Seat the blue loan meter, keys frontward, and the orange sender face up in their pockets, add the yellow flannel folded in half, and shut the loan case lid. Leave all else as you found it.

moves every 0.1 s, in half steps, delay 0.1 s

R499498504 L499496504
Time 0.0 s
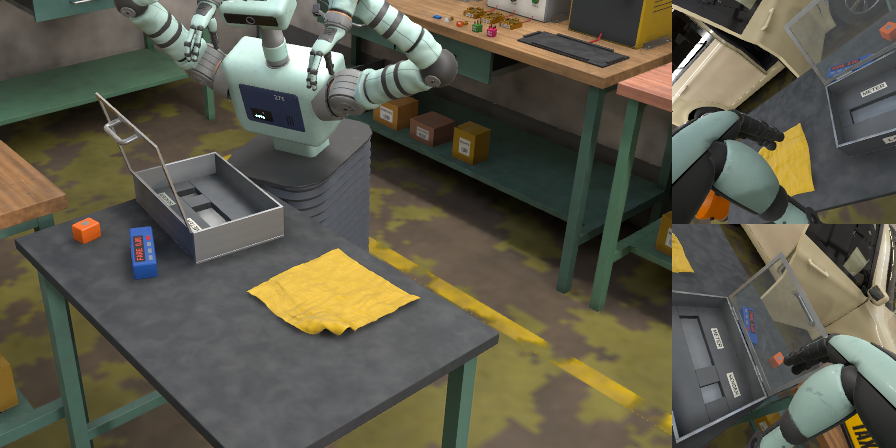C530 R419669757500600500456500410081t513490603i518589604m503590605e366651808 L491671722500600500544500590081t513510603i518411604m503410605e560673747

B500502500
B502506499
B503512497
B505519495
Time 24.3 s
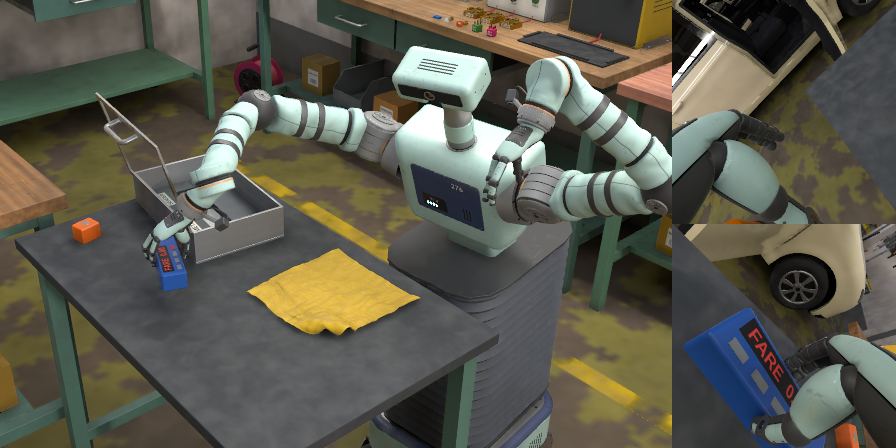C530 R419735628493598520406500465046t514514604i518572607m503572605e458682700 L575671589500600500566500575081t513510603i518411604m503410605e649672595

R587458451500514500500
R589456456500518500500
R590458459500520500500
R588458458500520500500
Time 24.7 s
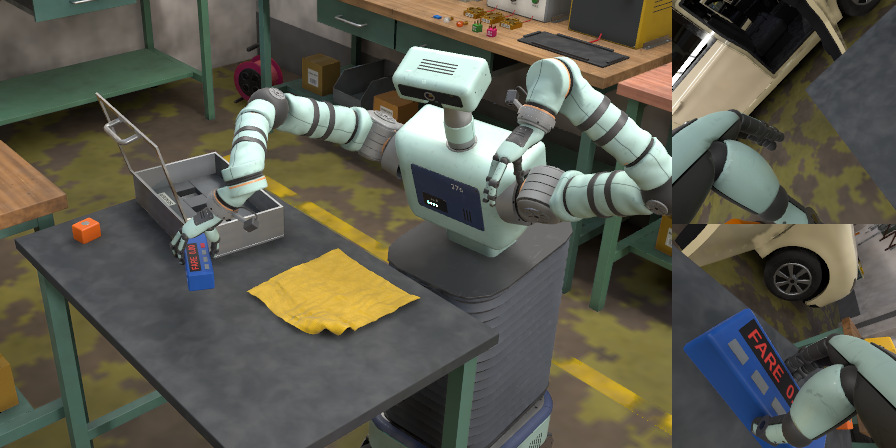C530 R438726616496598520403500477046t513514604i517572607m503572605e468675687 L575671589500600500566500575081t513510603i518411604m503410605e649672595

R587456455500520500500
R584456452500520500500
R580458452500522500500
R574460456498520499500
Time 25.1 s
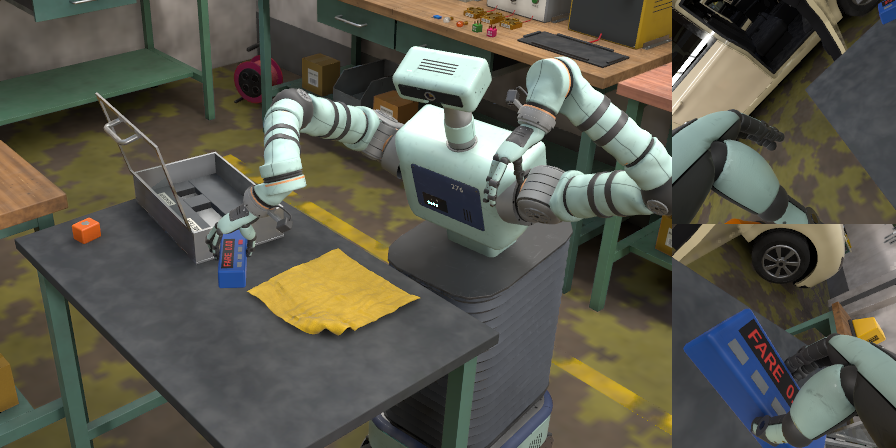C530 R457717605499598521400500493046t513514604i517572607m503572605e485672672 L576671589500600500566500575081t513510603i518411604m503410605e649672595

R557466467499516502500
R539476477499512502500
R524484488498508499500
R512492498
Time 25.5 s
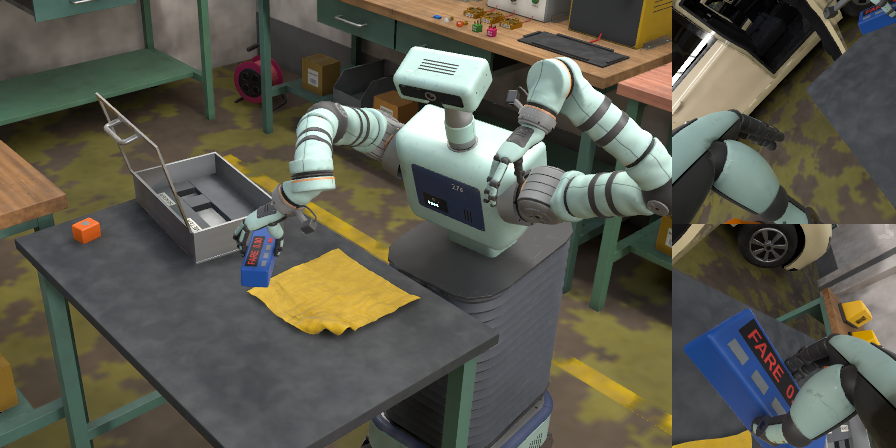C530 R469711598501598521400500505046t513514604i517572607m503572605e499675663 L576671589500600500566500575081t513510603i518411604m503410605e649672594

hold
hold
hold
hold
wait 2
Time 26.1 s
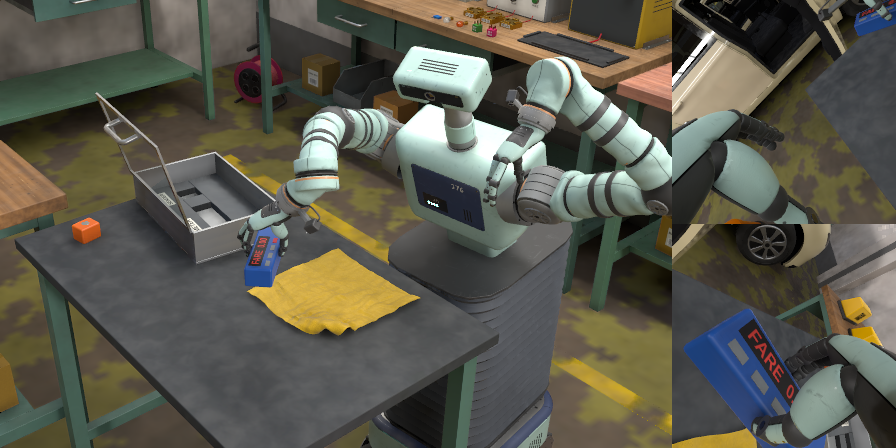C530 R470711597502598521400500506046t513514604i517572607m503572605e499675662 L576671589500600500567500575081t513510603i518411604m503410605e649672595

R498498510
hold
hold
hold
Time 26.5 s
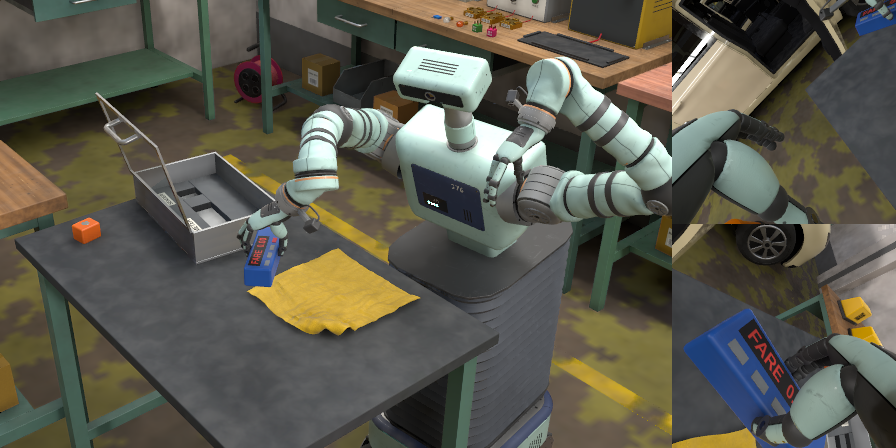C530 R469711598502598520400500505046t513514604i517572607m503572605e498675663 L575671589500600500567500575081t513510603i518411604m503410605e649672595

hold
B499498501
B497494503
B495489506
B492483509
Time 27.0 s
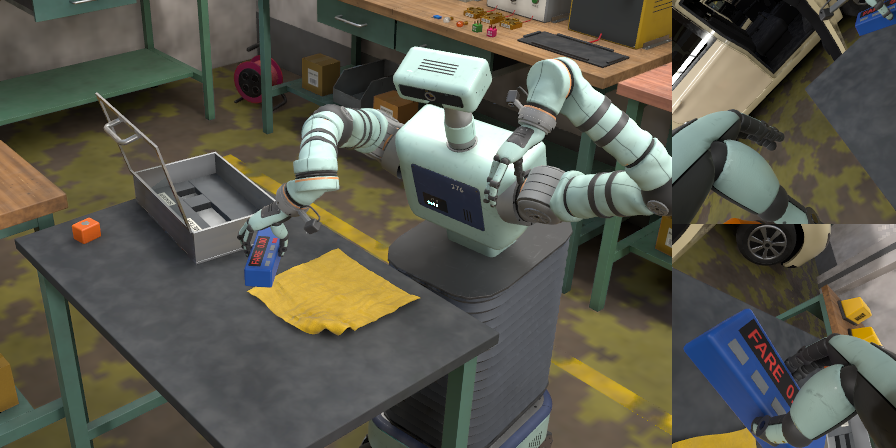C530 R469711598501598521400500505046t513514604i517572607m503572605e498675664 L576672589500600500566500575081t513510603i518411604m503410605e649672596

B490478511
B488473514
B485468517
B483464519
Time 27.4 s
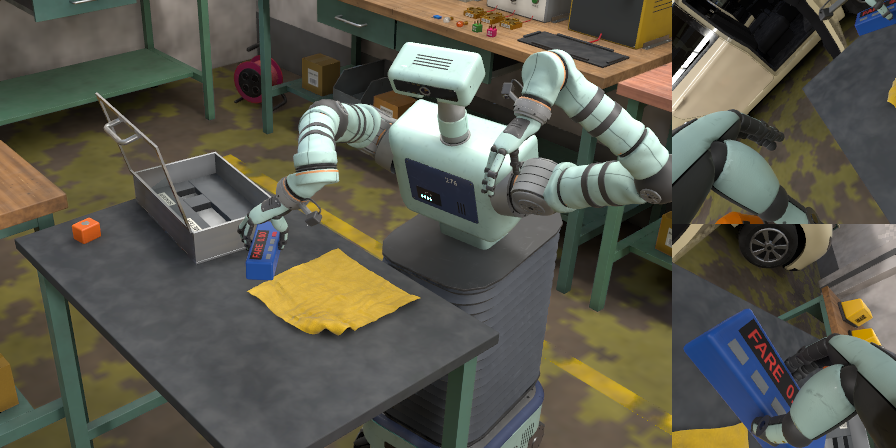C530 R469711604501598521400500502046t513514604i517572607m503572605e495674670 L576671599500600500564500577081t513510603i518411604m503410605e649672607

B482460520
B480456523
B478452525
B477448527
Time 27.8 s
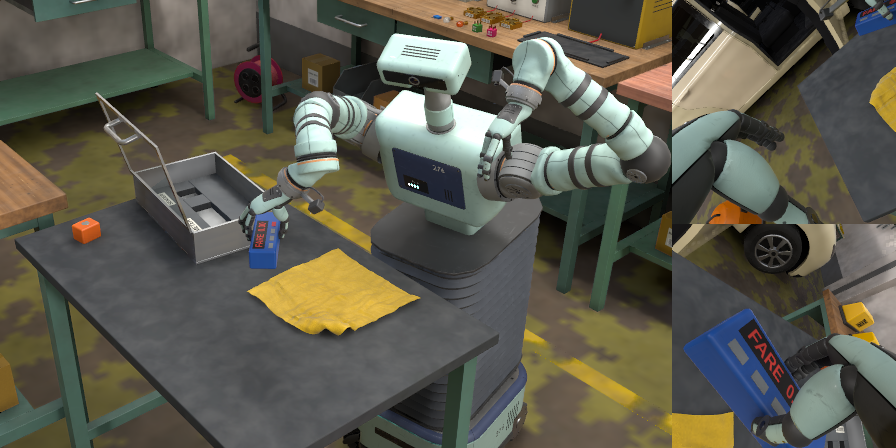C530 R468711615499598521400500494046t513514604i517572607m503572605e488674686 L575671618500600500558500582081t513510603i518411604m503410605e646672636

B476445528
B474442529
B473440531
B473438532
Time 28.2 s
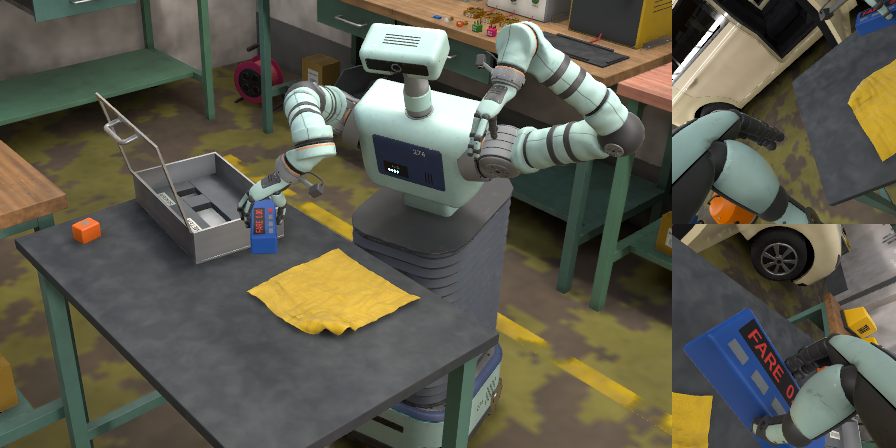C530 R465711630497598521401500485046t513514604i517572607m503572605e479675702 L571671642500600500550500587081t513510603i518411604m503410605e641672667

B472437533
Rt499524494i501490500m500485497 B472436533
B471434534
B471434534
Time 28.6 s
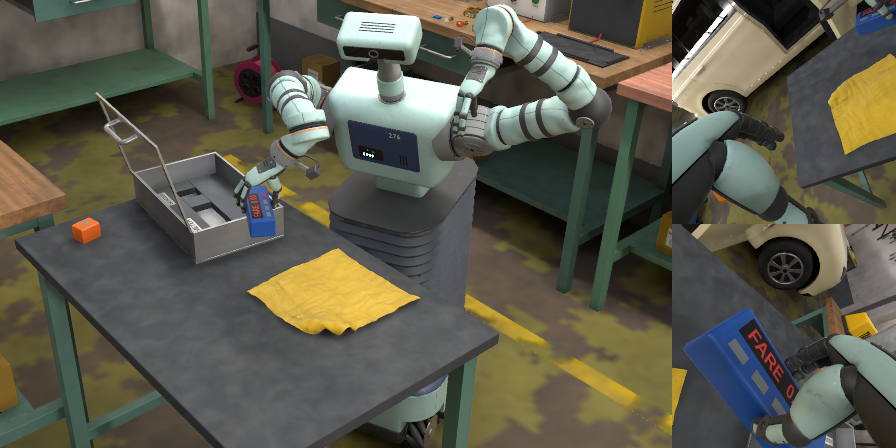C530 R462711644496598520403500477046t513514604i518572607m503572605e471675714 L566671666500600500542500591081t513510603i518411604m503410605e635672692

B471434534
B471434534
B472436533
B472437532
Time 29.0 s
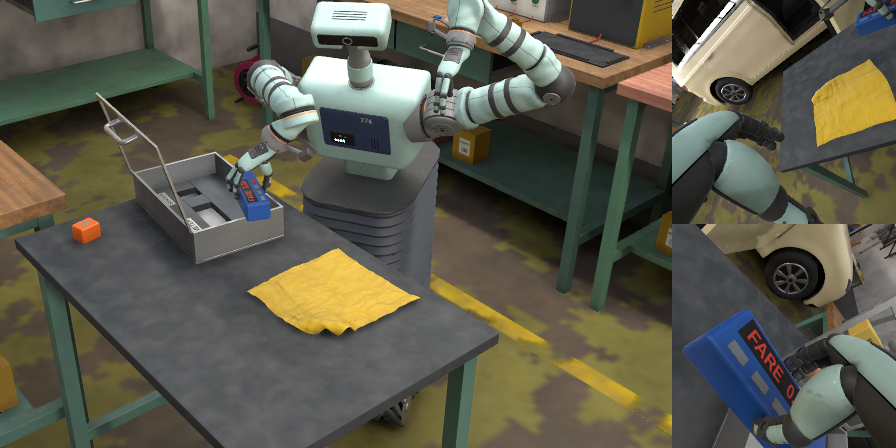C530 R455711660493598519406500466046t512514604i518572607m503572605e457675731 L557671693500600500532500595081t513510603i518411604m503410605e622672726

B473438532
B474441531
B475444529
B476447527
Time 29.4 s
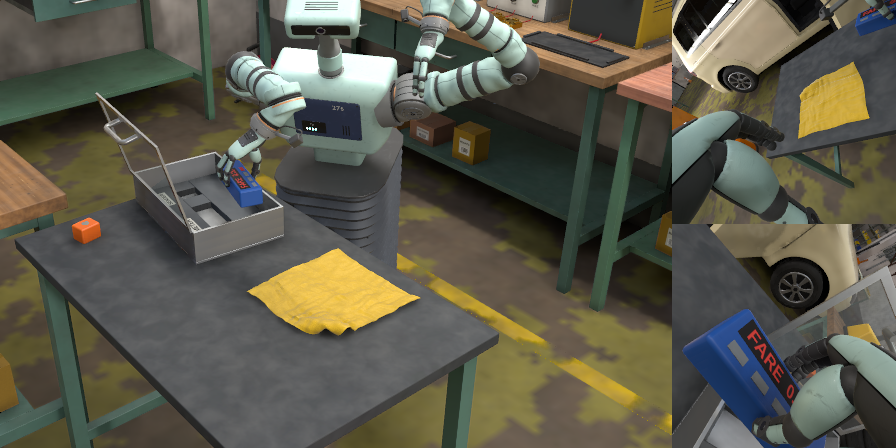C530 R447711675491598519410501456046t512514604i518572607m503572605e439675748 L544671719500600500522500598081t513510603i518411604m503410605e604672763

B477450526
B479453524
B481456522
B483461520
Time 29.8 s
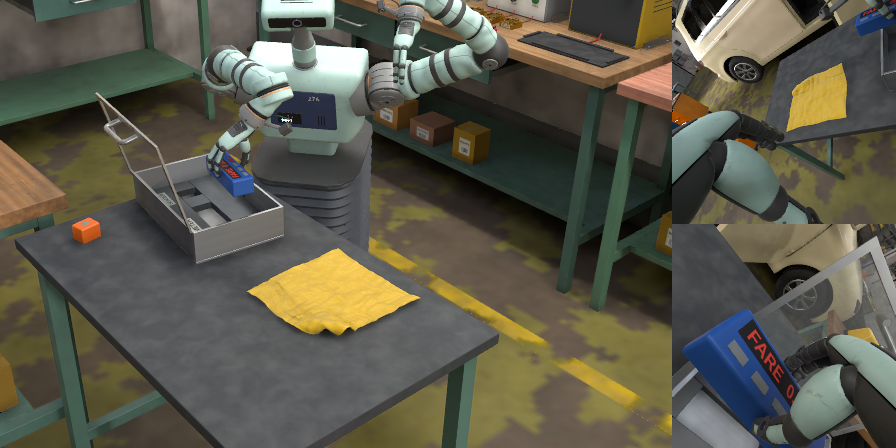C530 R440711686490598518414500449046t512514604i518572607m503572605e427675757 L534671738500600500514500599081t513510603i518411604m503410605e590672785

B484466518
B486471516
Rt501524494i499490500 B489475513
B491480510
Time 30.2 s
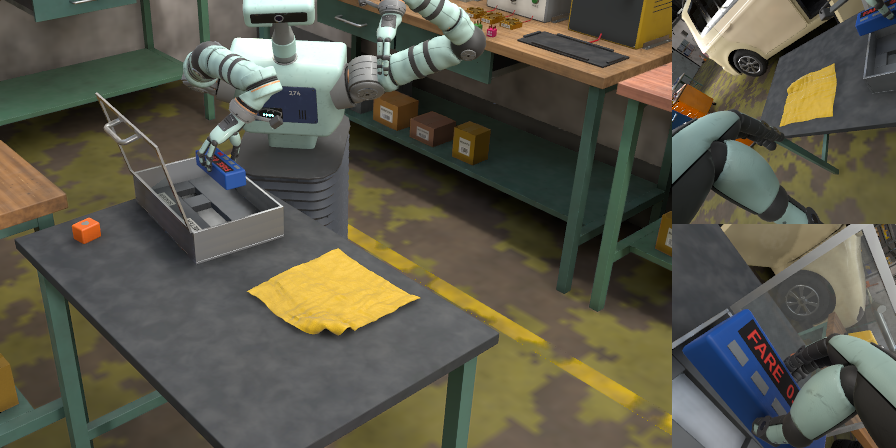C530 R435711693489598517417501445046t512514604i518572607m503572605e419675763 L526671749500600500509500600081t513510603i518411604m503410605e580672799

B493485508
B495490505
hold
hold
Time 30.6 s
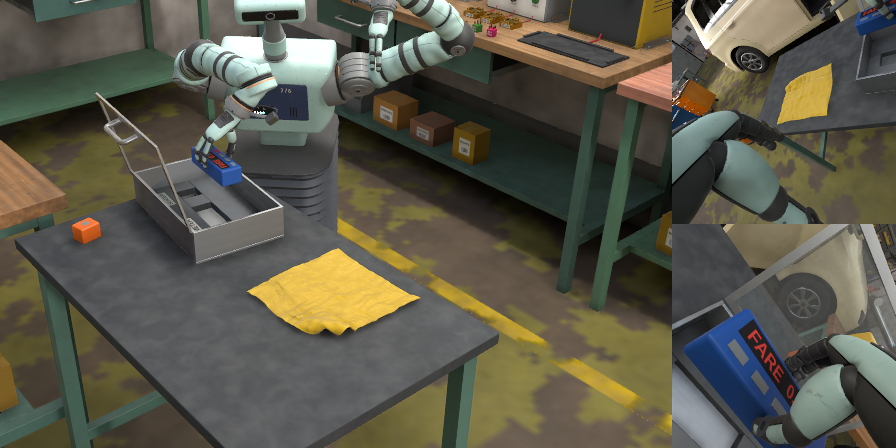C530 R433711696489598517418501443046t513514604i518572607m503572605e416675765 L522671754500600500506500600081t513510603i518411604m503410605e577672804

hold
hold
hold
hold
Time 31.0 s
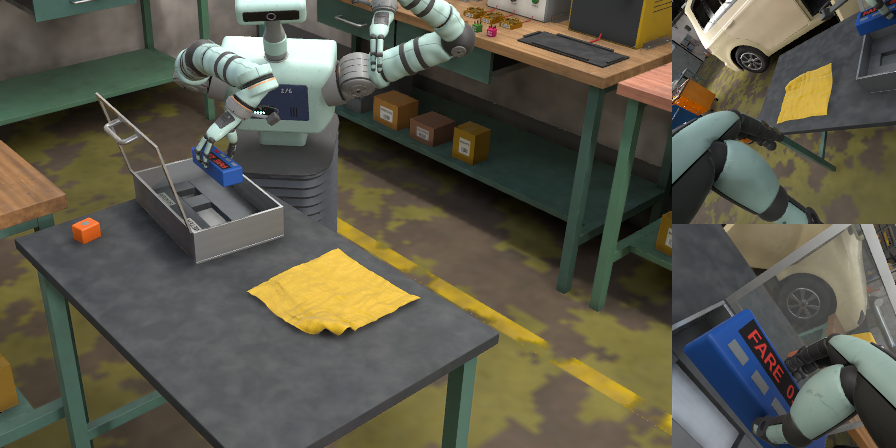C530 R434711695488598517418500443046t513514604i518572607m503572605e416675765 L523672753500600500506500600081t513510603i518411604m503410605e577672804

hold
hold
R496510505
R493524508502500501500
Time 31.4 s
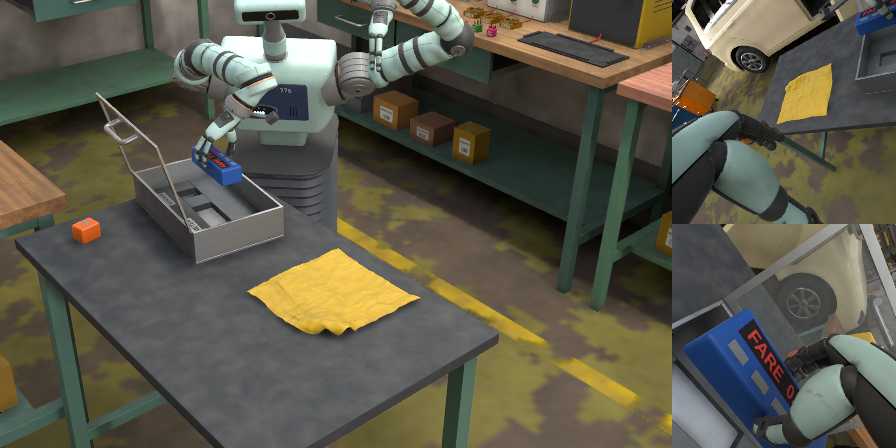C530 R433711696489598517418500443046t513514604i518572607m503572605e416675765 L522671754500600500507500600081t513510603i518411604m503410605e577672804

R487542510502498501500
R485558509502498501500
R487570510504498501500
R492572510
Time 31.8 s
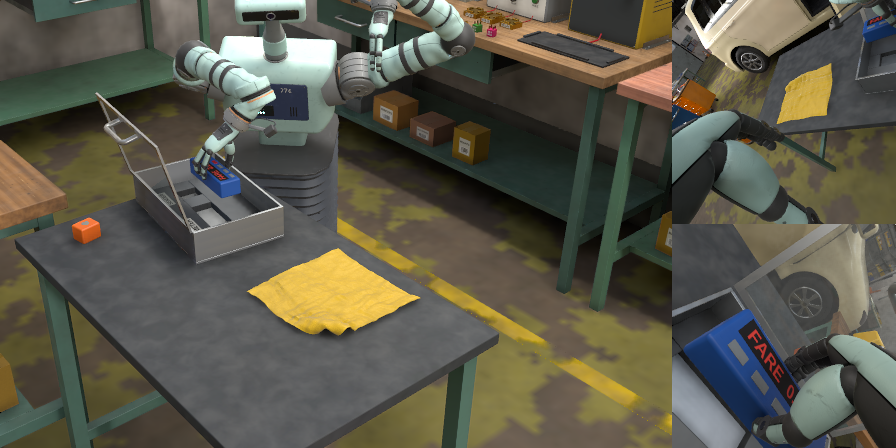C530 R431723697487597519418501442046t513514604i518572607m503572605e409677762 L522671754500600500507500600081t513510603i518411604m503410605e577672804

R493564506502500501500
R496550505
R499534504
R499520504
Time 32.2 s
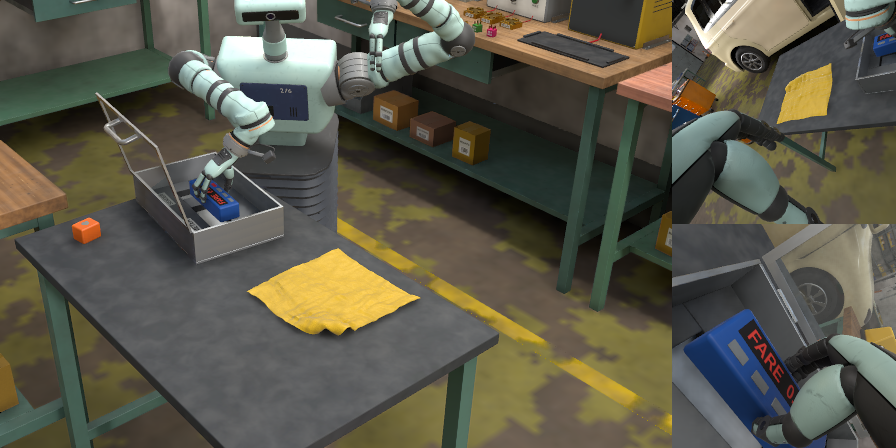C530 R430737697487597520419501442046t513514604i518572607m503572605e406682760 L523671754500600500507500600081t513510603i518411604m503410605e577672804

R497508503
hold
hold
R499496504
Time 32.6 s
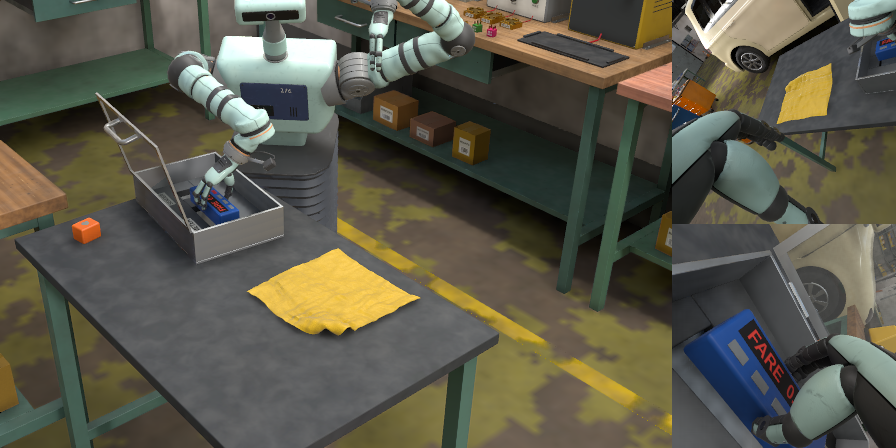C530 R430739697487597520419501442046t513514604i518572607m503572605e406683759 L523671754500600500507500600081t513510603i518411604m503410605e577672804

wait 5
R499496502
hold
hold
hold
R497498503
R497502503
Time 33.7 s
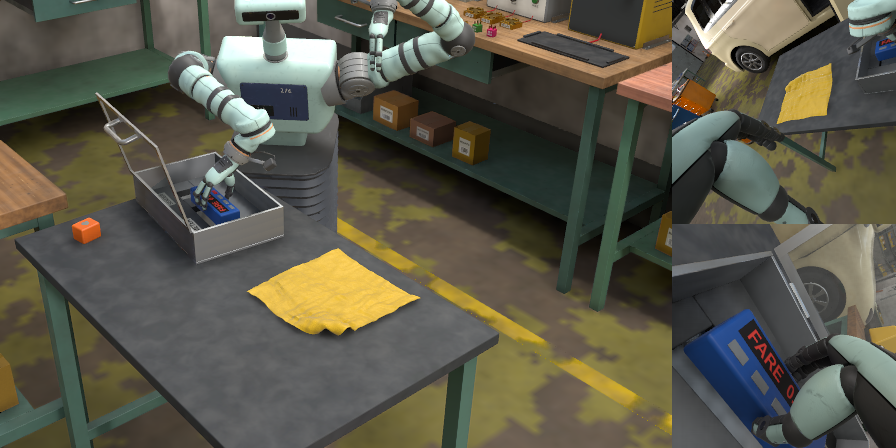C530 R430740697487597520419501442046t513514604i518572607m503572605e406683759 L523671754500600500507500600081t513510603i518411604m503410605e577672804

R499506504
R499506504
R497506503
R497508503
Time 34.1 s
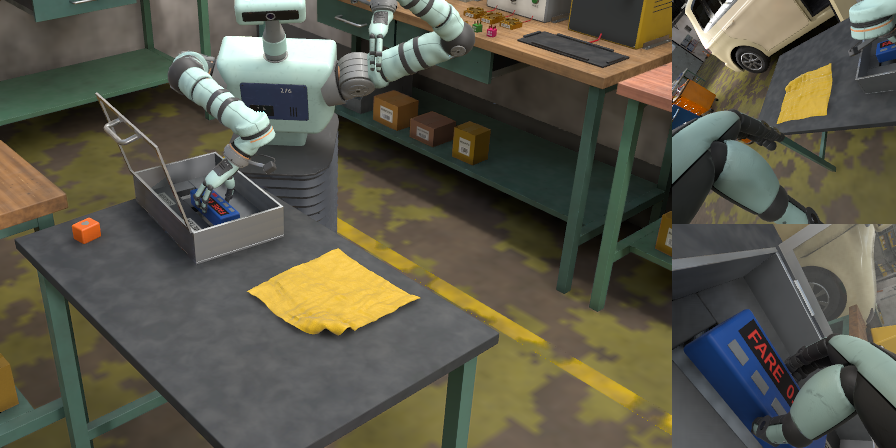C530 R430741697487597520419501442046t513514604i518572607m503572605e406684759 L523671754500600500507500600081t513510603i518411604m503410605e577672804

R499508504
R499506502
R499506502
R499508504
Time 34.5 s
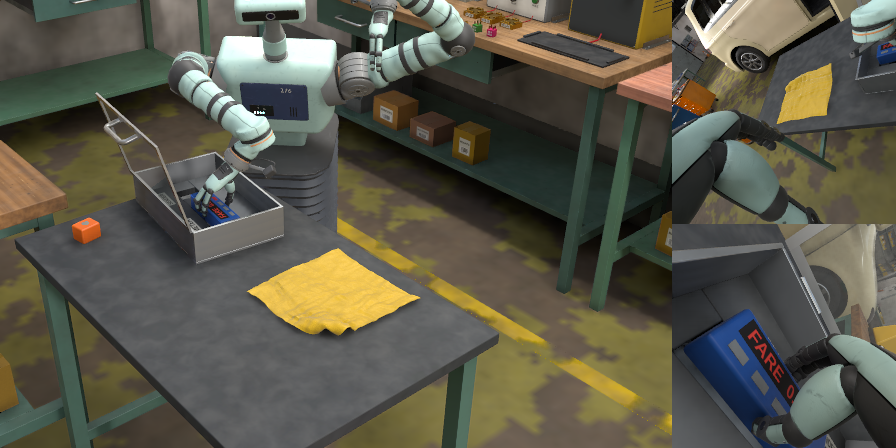C530 R431744697487597520419501442046t513514604i518572607m503572605e406686758 L523671754500600500507500600081t513510603i518411604m503410605e577672804

R497510503
R497508503
R497506503
R497506503
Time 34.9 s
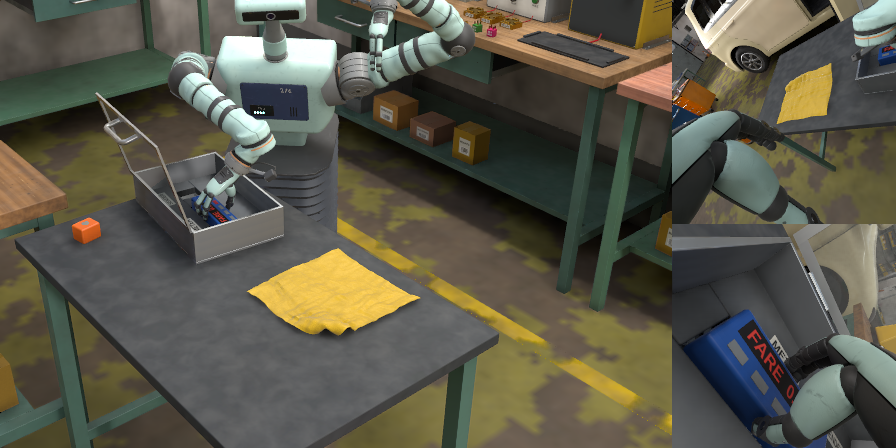C530 R431747697487597520419501442046t513514604i518572607m503572605e406687758 L523671754500600500507500600081t513510603i518411604m503410605e577672804

R497508503
R497508503
R497504501
R497496503
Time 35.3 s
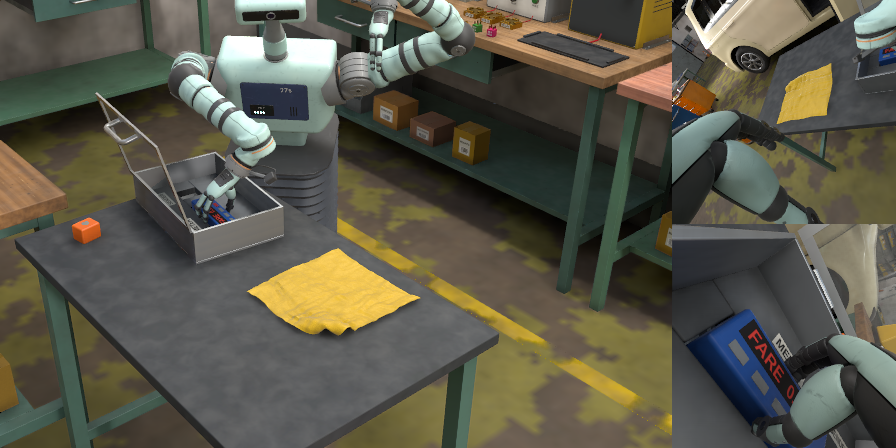C530 R431748697487597520419501442046t513514604i517572607m503572605e406688758 L523671754500600500507500600081t513510603i518411604m503410605e577672804

hold
R497496501
hold
hold
hold
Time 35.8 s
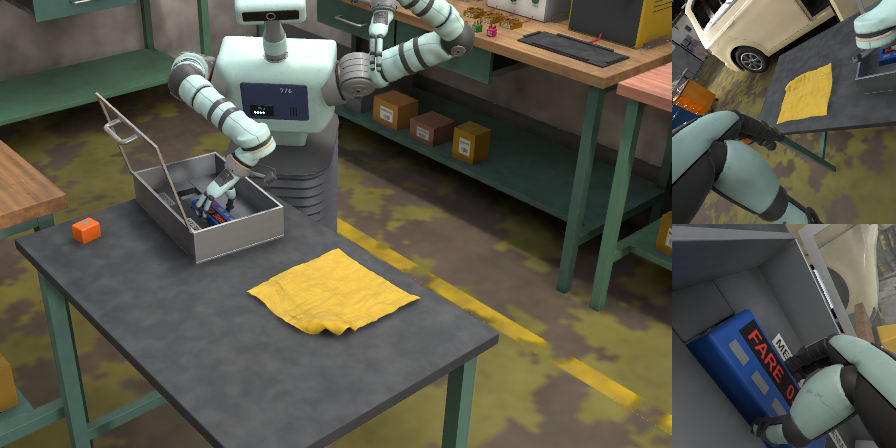C530 R430748697487597520419501442046t513514604i517572607m503572605e406688758 L523671754500600500507500600081t513510603i518411604m503410605e577672803

R497498503t501514498i500495500m501492499
R497500503t500501500i500499500m500499500
Rt500499500i500501500m500501500
Rt500499500i500502501m500502500
R497496503t500499500i500503501m500502500
R497490503501500498500t500498500i500503500m500503500
R497476501t499489499i500508498m500507500
R499460504t499480499i500510498m500512500
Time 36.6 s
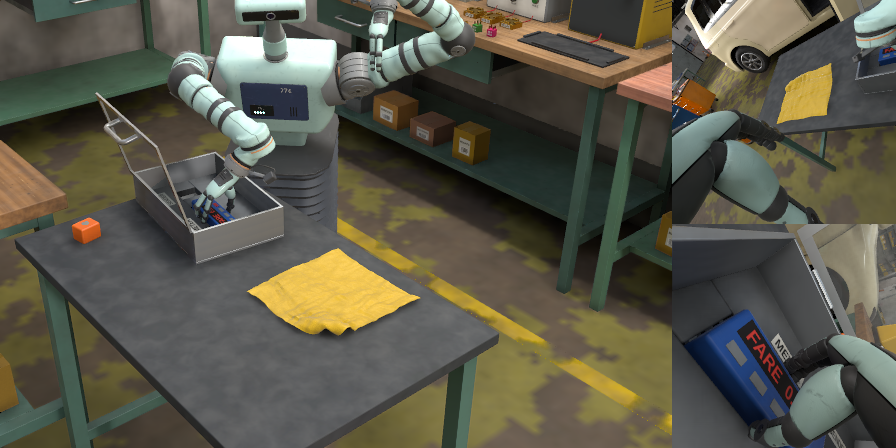C530 R430748697487597520419501442053t513510605i517576608m503574605e406688758 L523671754500600500507500600081t513510603i518411604m503410605e577672803

R491446511498500499500i500512497
R481438520t500491499
R467438534497498497500i500506498
R453446548496496494500t500501500
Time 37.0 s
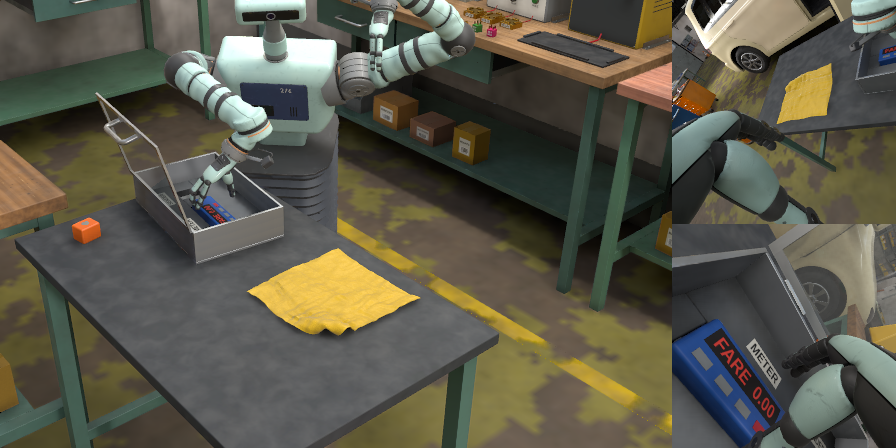C530 R429737699488597519419501442081t512492604i517586605m503586605e403680760 L523671754500600500507500600081t513510603i518411604m503410605e577672804

R438456563495496491500
R428464572495496491500
R424468575495496491500
R426470578495498491500i500501500e395482552
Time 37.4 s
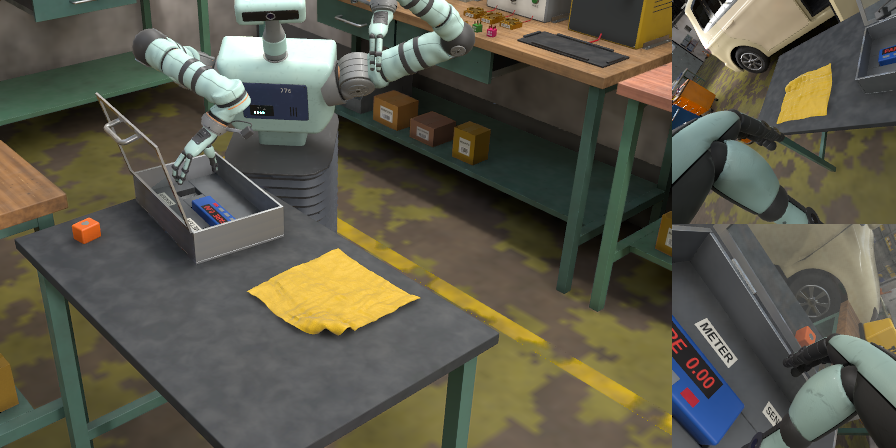C530 R414727713493599514421503438081t512493604i517587605m503586605e375666771 L522671754500600500507500600081t513510603i518411604m503410605e577672804

R426470578495498491500i500499500e398490560
R424470577495496491500e402494571
R422470576494496493500e408500577
R422468576494496493500
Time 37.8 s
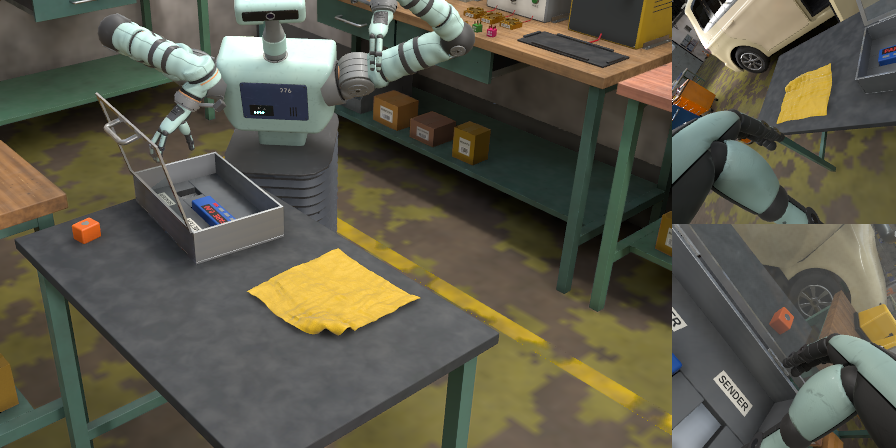C530 R398720730500600508424505436081t512493604i517586605m503586605e352665788 L523671754500600500507500600081t513510603i518411604m503410605e577672804

R423472573495496491500
R424476564495496491500
R423486540494498489500
R420498515493498486500
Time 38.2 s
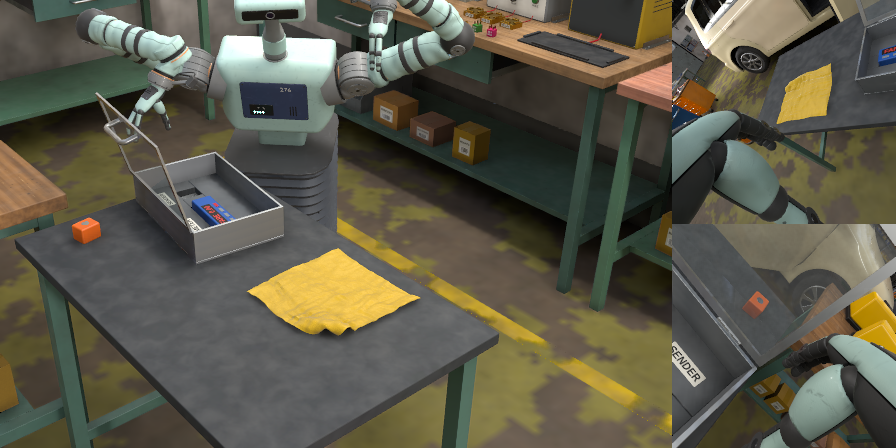C530 R381715744506600502426506433081t512493604i517586605m503586605e335672808 L522671754500600500507500600081t513510603i518411604m503410605e577672804

R417512486491496485500
R419524461487498484500
R418530447485498483500
R418530441485498483500
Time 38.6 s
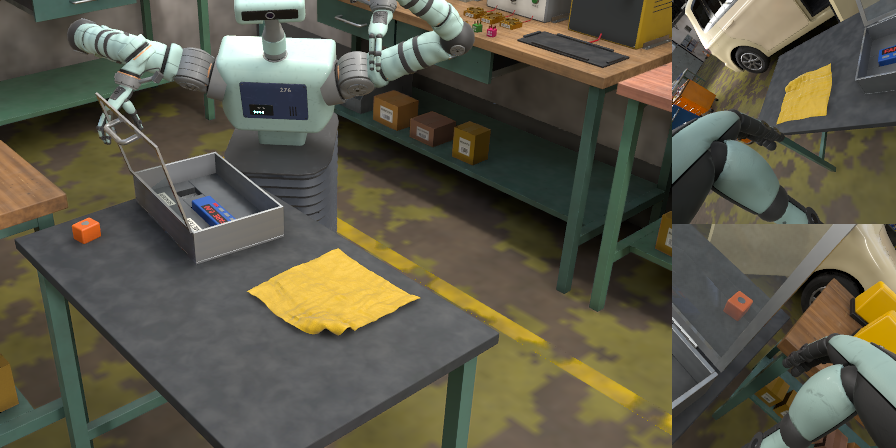C530 R366718740518598495428510431081t512493604i517586605m503586605e328681818 L522671754500600500507500600081t513510603i518411604m503410605e577672804

R418532441486498481500
R419532439484498481500
R423532439483498482500
R431532436485498483500
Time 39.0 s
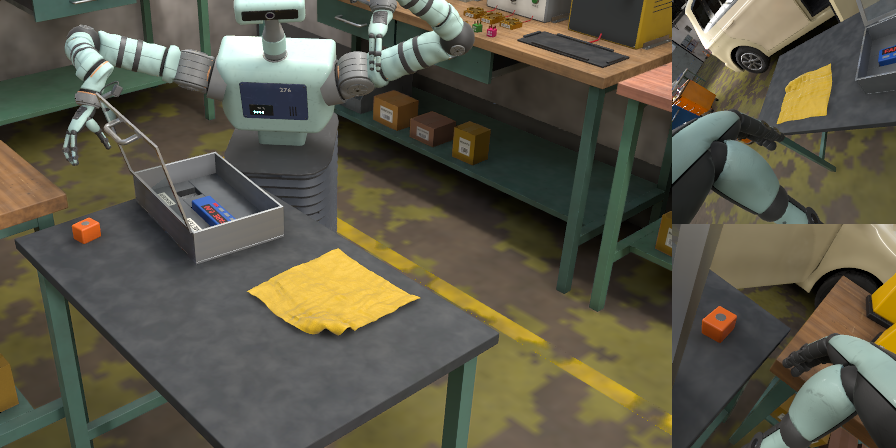C530 R348726727532594486432513428081t512493604i517586605m503586605e326686821 L522671754500600500507500600081t513510603i518411604m503410605e577672804

R454528432488498487500
R482522426490498492500
R517518421493496495500e528484421
R543516416496496499500
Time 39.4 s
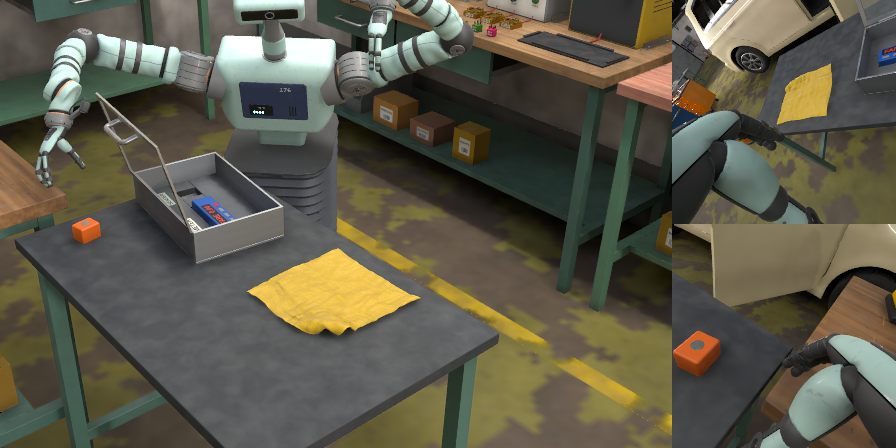C530 R338732711542589480435514426081t512493604i517586605m503586605e327685813 L522671754500600500507500600081t513510603i518411604m503410605e577672804

R556512415497496501500
R562512417497494501500
R555510427
R545508443499498502500
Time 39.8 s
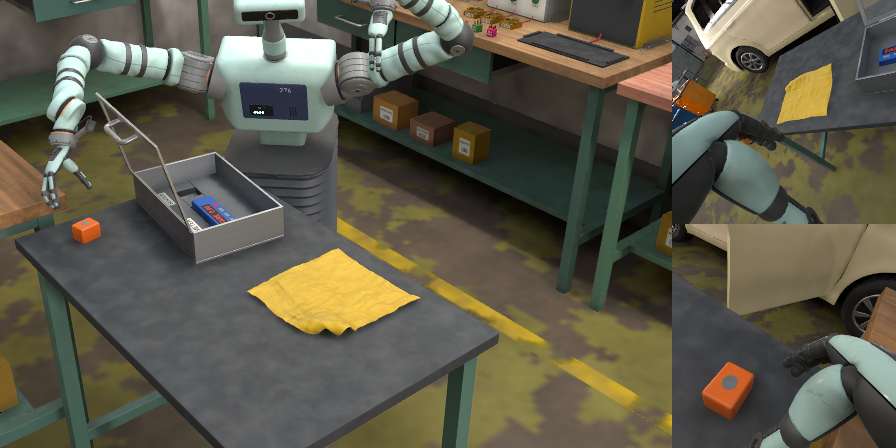C530 R348736693543588480438514423081t512493604i517586605m503586605e336684794 L522671754500600500507500600081t513510603i518411604m503410605e577672804

R532502463499498502500
R518500481
R509498493
hold
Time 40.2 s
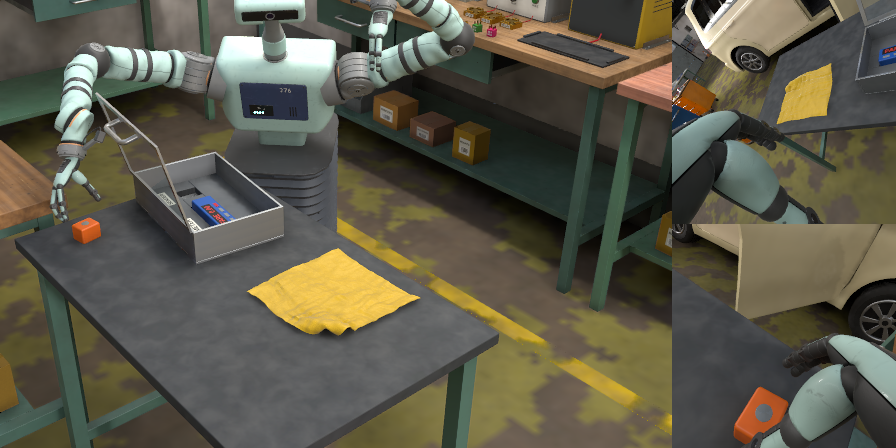C530 R355738683543588481439513422081t512493604i517586605m503586605e342685784 L522671754500600500507500600081t513510603i518411604m503410605e577672804

hold
hold
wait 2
R503496503
hold
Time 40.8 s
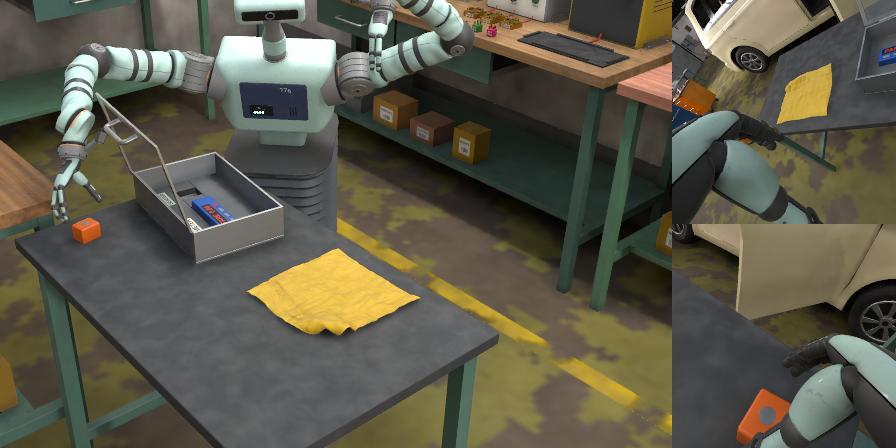C530 R356738683543588481439513422081t512493604i517586605m503586605e342685784 L522671754500600500507500600081t513510603i518411604m503410605e577672804

hold
hold
R502504501t500507501i500494501m501495500
R502512501499498502500
R501522503t500507500i500495500m500495500
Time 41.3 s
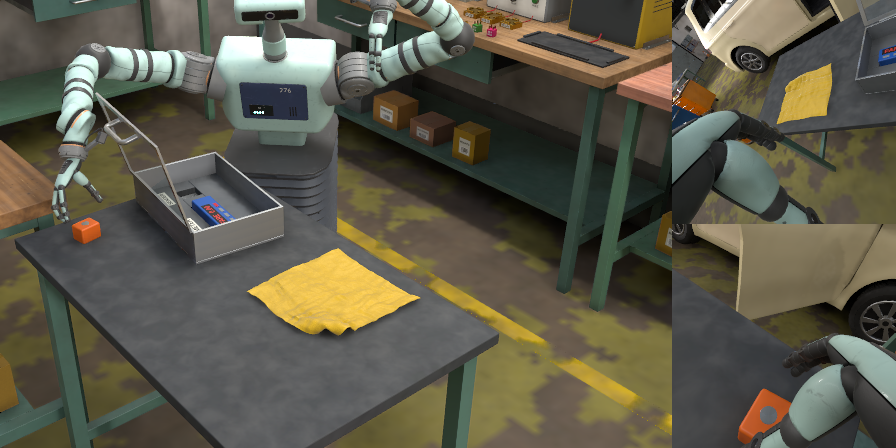C530 R356738683543588481439513422079t512494604i517585605m503585605e342685784 L522671754500600500507500600081t513510603i518411604m503410605e577672804

R501530503t500504500i500497500m500495500
R501532503t500504500i501497500m500495500
R501530503t500505500i501496500m500495500
R501522503t500505500m500495500
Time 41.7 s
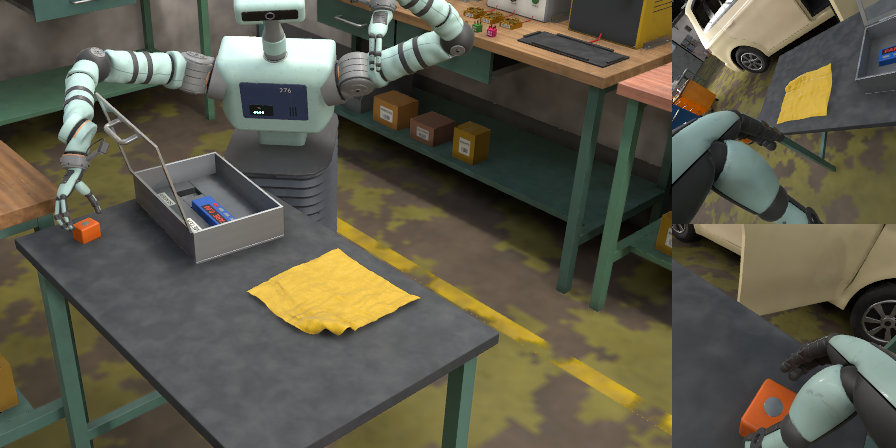C530 R356746683542589481439512421063t512502605i518578606m504578605e342689783 L522671754500600500507500600081t513510603i518411604m503410605e577672804

R501512503t500504500i500497500m500495500
Rt500504500i500496500m500495500
R500498504t500504500m500495500
Rt500504500i500496500m500495500
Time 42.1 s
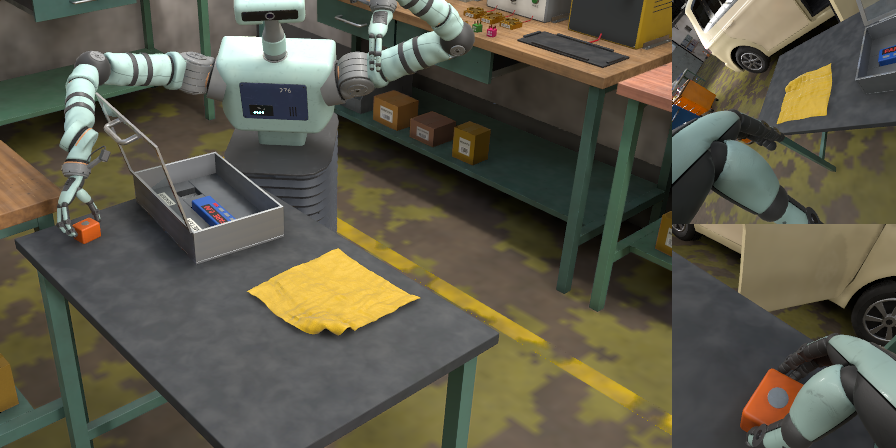C530 R356749683542589481440512421053t512507605i518573606m504572605e342689782 L522671754500600500507500600081t513510603i518411604m503410605e577672804

Rt500504500i500496500m500495500
Rt500499500i500496500m500500499
Ri500496500m500501500
Rt500505500i500498500m500498500
Rt501517498i499492499m500494499
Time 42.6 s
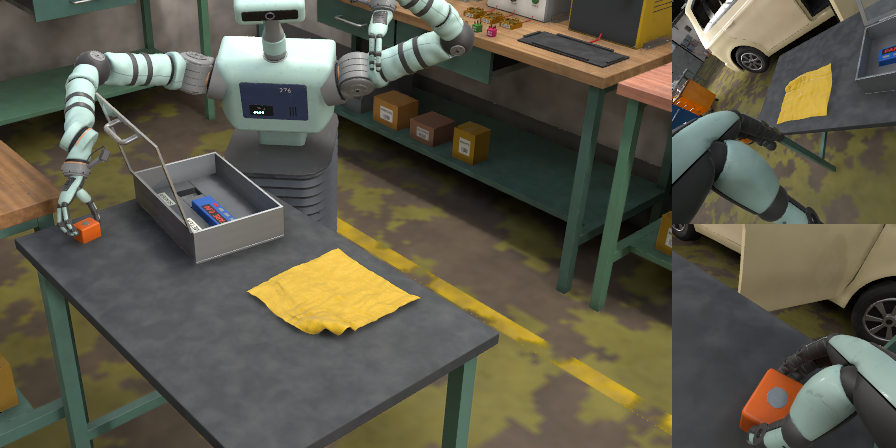C530 R356749683542589481439512421050t513507605i518569606m504571605e342689783 L522671754500600500507500600081t513510603i518411604m503410605e577672804

Rt502527495i499486498m500490498
Rt502528494i499483497m500490498
Rt502529494i500482497m500488498 L499498502t500498501i500502501m500503500
L499506493500502500500t500492501i500508501m500508500
